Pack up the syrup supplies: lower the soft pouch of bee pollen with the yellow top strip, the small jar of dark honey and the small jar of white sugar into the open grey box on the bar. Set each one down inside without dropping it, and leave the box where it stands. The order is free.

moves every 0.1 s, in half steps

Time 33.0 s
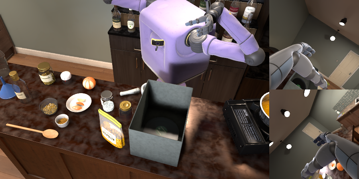C546 R474625576513490401401505487083t517489604i526592607m507592607e454681657 L564640478408521466468515594082t517511604i526408607m507408607e644681480

R503498504 L503498504
L502498502
L500498500
L497500496502502500500
L495502493504504499500
L494504489506504499500e495506495
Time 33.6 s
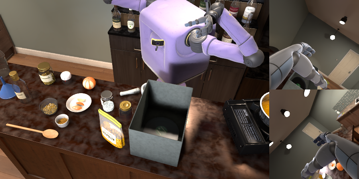C546 R474625576513490401401505487083t517489604i526592607m507592607e454681658 L563641476408522468470513595082t517511604i526408607m507408607e643682478

L492506487508504499500
L487508486509506496500
L482510481511506496500e487508486
R500498502 L479512477511508496500e487512486
L477514476511510496500
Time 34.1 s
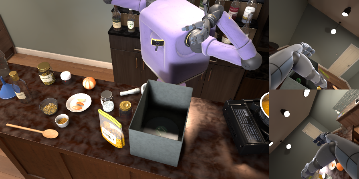C546 R474625576513490401401505487083t517489604i526592607m507592607e454681658 L558644470407528476477504597082t517511604i526408607m507408607e640684475

L471518475513510495500
L467522474513510493500e478512482
L463524474513512493500e472514479
L457524476515514493500e467514476
L451528477515514491500e463510476
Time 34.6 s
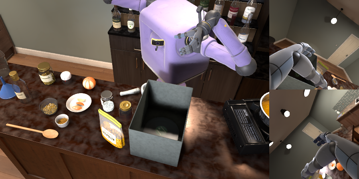C546 R474625576513490401401505487083t517489604i526592607m507592607e454681658 L547651463407536492488492599082t517511604i526408607m507408607e633688470

L447532477514514489500e461510477
L443536480514516487500e459508475
L438536485512516488500e455508478
L435538488510516486500e451506479
L433542492509516484500
